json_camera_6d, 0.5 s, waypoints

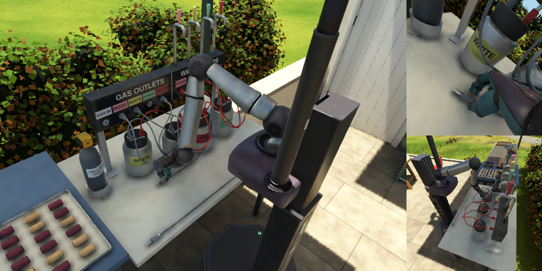R -183 195 1281, -9 80 59, -68 -48 55, 20, tips 15 29 124, 24 64 125, 6 64 125, -10 40 66, -21 39 60. Base. Camera 993, 5 -78 -62
{"arm": {"position": [-0.183, 0.195, 1.281], "rotation": [-0.724, 0.356, -0.591, -0.684, -0.480, 0.549], "gripper": 0.020, "thumb": [0.015, 0.029, 0.124], "index": [0.024, 0.064, 0.125], "middle": [0.006, 0.064, 0.125], "ring": [-0.010, 0.040, 0.066], "little": [-0.021, 0.039, 0.060]}, "base": [0.000, 0.000, 0.000]}

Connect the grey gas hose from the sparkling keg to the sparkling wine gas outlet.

{"arm": {"position": [-0.184, 0.211, 1.295], "rotation": [-0.726, 0.355, -0.590, -0.683, -0.480, 0.551], "gripper": 0.020, "thumb": [0.015, 0.030, 0.124], "index": [0.024, 0.064, 0.126], "middle": [0.006, 0.064, 0.125], "ring": [-0.010, 0.040, 0.066], "little": [-0.021, 0.039, 0.060]}, "base": [0.000, 0.000, 0.000]}
